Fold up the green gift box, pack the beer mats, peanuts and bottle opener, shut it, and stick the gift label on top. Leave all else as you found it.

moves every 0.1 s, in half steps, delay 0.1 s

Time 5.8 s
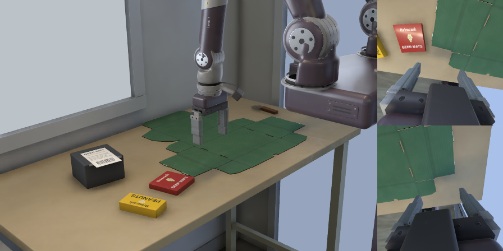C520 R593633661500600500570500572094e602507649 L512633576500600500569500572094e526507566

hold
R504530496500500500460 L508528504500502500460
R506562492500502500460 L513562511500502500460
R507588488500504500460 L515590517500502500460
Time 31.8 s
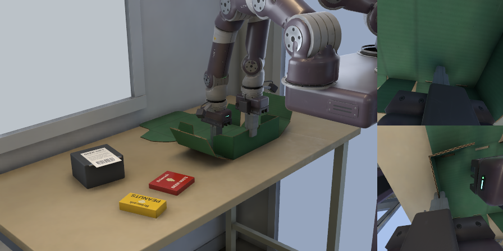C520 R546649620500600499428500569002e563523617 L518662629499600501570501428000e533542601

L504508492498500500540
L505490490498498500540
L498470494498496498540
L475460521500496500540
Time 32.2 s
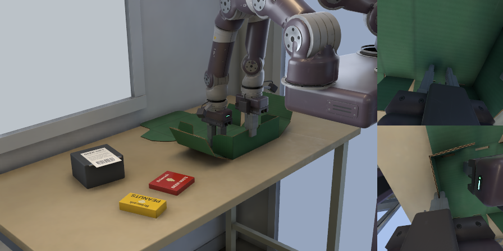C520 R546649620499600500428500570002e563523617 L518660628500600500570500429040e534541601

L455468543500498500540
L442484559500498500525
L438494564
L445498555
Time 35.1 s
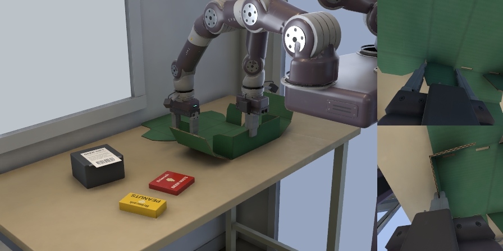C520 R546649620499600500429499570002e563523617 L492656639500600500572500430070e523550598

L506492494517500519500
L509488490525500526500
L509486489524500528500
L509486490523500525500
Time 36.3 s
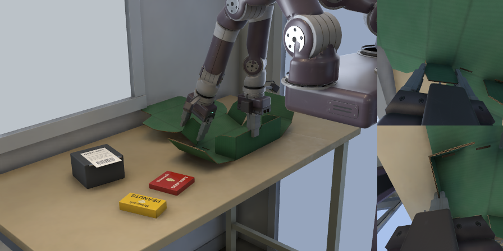C520 R548648619500600498427501569003e563523617 L498649633473593526567538436072e537539585

L545476459473502474500
L545472459475500474500
L545478459474500472500
L544486461477502475500
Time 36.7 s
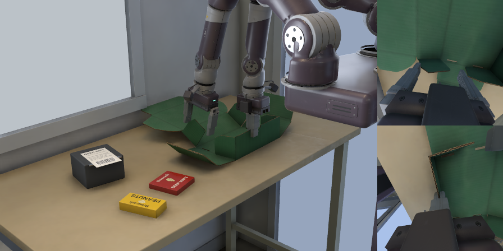C520 R547649619501600499427502568003e563523617 L504643627488599510571516432094e530525593

L540496464485502483500
L536504466489500487500
L532510470
L528518472
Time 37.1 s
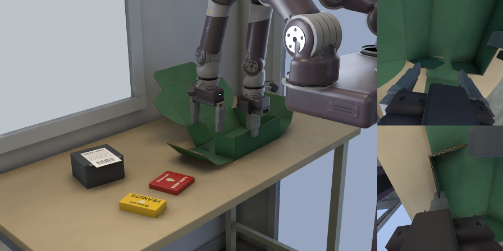C520 R547649619501600499427501568002e563523617 L511641621497600503572504431094e531522592

L526522473494500494491
L521524479
L515524485492500494481
L508520492
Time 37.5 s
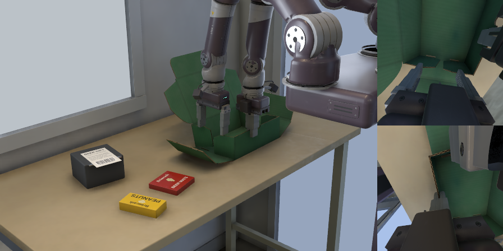C520 R546649620500600499428501569002e563523617 L515643617498600503572503431072e532521592

L504512498
hold
hold
hold
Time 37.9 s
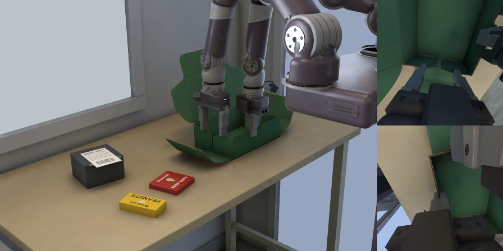C520 R546649620500600500428500569002e563523617 L515643617499600501572501431070e532522593

R500500500500502500527
hold
hold
R502498500
R502490500
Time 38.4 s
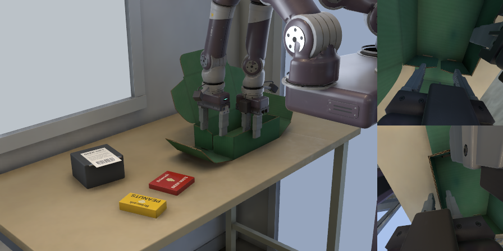C520 R546649620499600500429500570029e563523617 L515643617499600501572501431070e532522593

R504466502500498500500
R509442515500504500500
R525430544500522498500
R540432573500544498500
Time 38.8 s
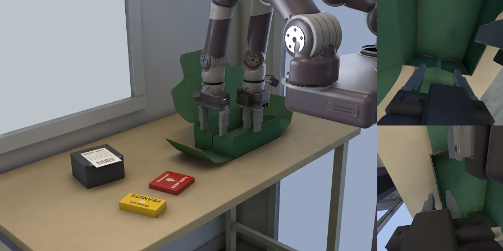C520 R547642621499600500429500571029e566517617 L515643617499600501572501431070e532522593

R550448597500562498500
R557460612500572498500
R561464614500574498500 L502510498
R561466616502576500500
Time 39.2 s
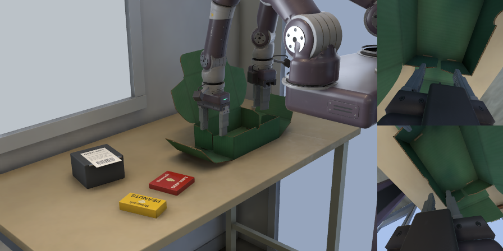C520 R557630640500600499464501593029e577506631 L515643617499600501572501431070e531522593

R559472616502578500500
R559480618500578498500
R559498618498578498500
R557518614498576500500
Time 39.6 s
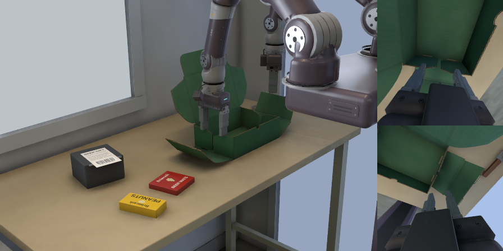C520 R570624665499600499520501598029e591503646 L515643617499600501572501431070e531522593

R552542603498568500500
R543564585500556500500
R525588550502532500500
R505588512502512500508
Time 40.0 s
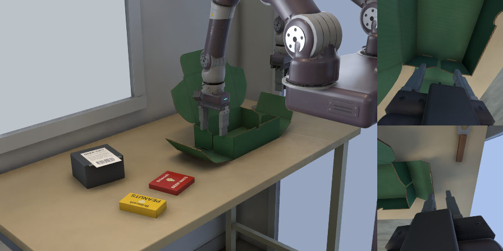C520 R581633687498600497565504576029e599513661 L515643617499600501572501431070e531522592

R479548477500502502500
R462504458496500506518
R463476456487500511500
R466468462481500519516
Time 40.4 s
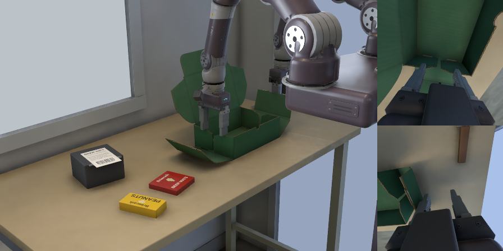C520 R578644684496600495569506573054e595521664 L515643617499600501572501431070e532522593

R464474462474500525500
R458484457472500526515
R453496453472500528500
R451506451472500526500
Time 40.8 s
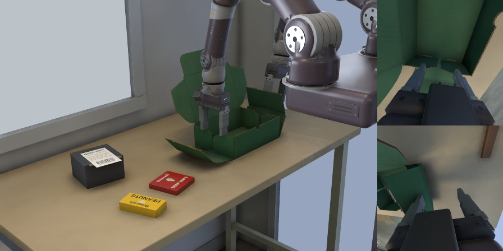C520 R571639676481596479566529569085e597519664 L515643617499600501572501431070e531522593

R455514451474500525500
R457516453481500521495
R462516458489500511500
R468516464498498502482
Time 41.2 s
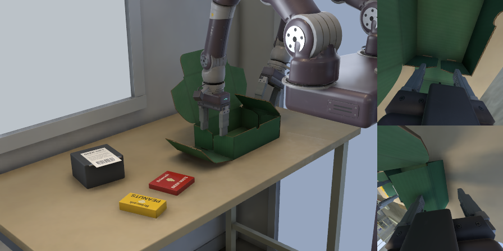C520 R561641666465586463559551562080e595526666 L515643617499600501572501430070e531522593

R474518470502498498500
R479522477510500495485
R487528485525504487500
R492532494537506482486
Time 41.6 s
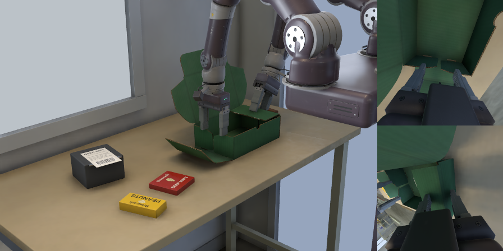C520 R555645660466587464559550563048e589529663 L515643617499600501572501430070e531522593

R496524502539506488500
R496520506536506494500e474500462
R498518508534506496500
R502514506530504496500
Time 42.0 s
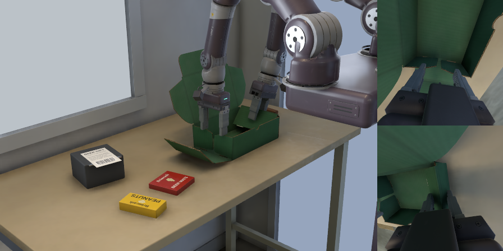C520 R554650660473596491566525571034e582527654 L515643617499600501572501430070e532522593

R504506502516502497500
hold
hold
R502502498
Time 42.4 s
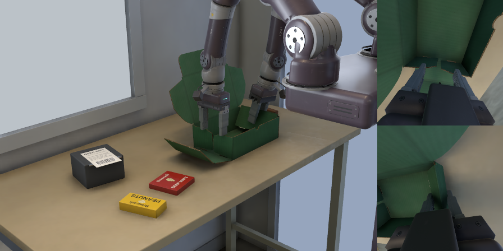C520 R554652661475597504568514572034e582528647 L515643617500600501572501430070e532522592

hold
hold
hold
R502500500500500498500
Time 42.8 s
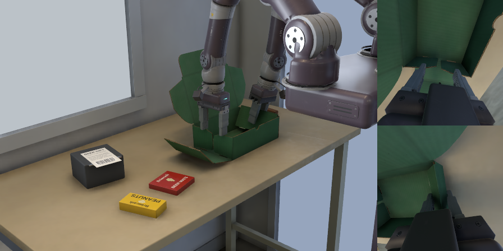C520 R554652661475597504568514572034e582529647 L515643617499600501572501430070e532522592

hold
hold
hold
R502498498
R504502502508500496486
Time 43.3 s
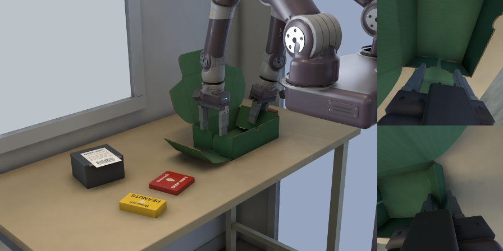C520 R554652661476597504568514572034e582529647 L515643617500600501572501430070e532522592

R508508508526502494500
R509512513540502494500e529534426
R509516513550500501496e501532442 Le498512500
R507518518562500508500
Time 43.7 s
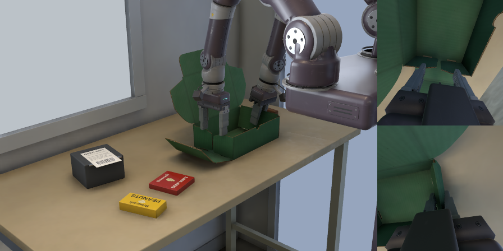C520 R556654661481597514569503573021e586532640 L515643617500600501572501430070e532522592

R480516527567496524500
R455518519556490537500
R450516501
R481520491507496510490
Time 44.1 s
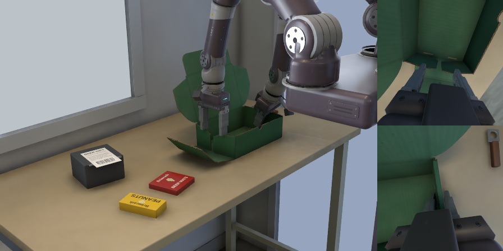C520 R557656665474586543568485572022e585537633 L515643617500600500572501431070e532522592

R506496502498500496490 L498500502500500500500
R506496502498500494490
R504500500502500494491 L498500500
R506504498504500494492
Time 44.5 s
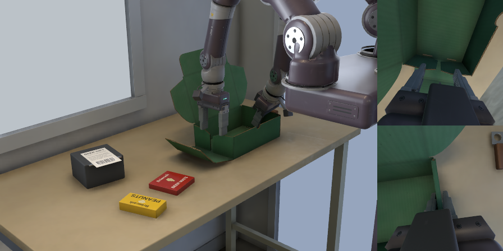C520 R556656665472587541568488572016e586538633 L515643617500600500572500431070e532522592

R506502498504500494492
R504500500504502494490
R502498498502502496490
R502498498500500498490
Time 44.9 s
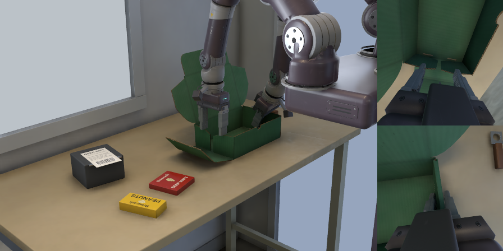C520 R557656665474587543568485571024e585538632 L515643617500600501572501431070e532522592

R502500498500500498478
R504502500502500498500
hold
hold
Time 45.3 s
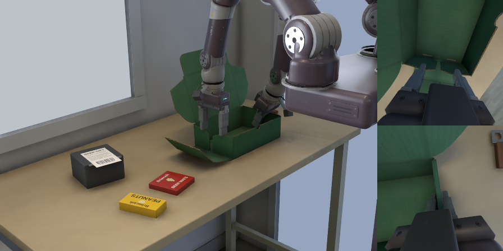C520 R556656665473587541568488572016e586538633 L515643617500600500572501431070e532522592

hold
R506520504510500493508
R508534506515498491500
R510534505513500491508
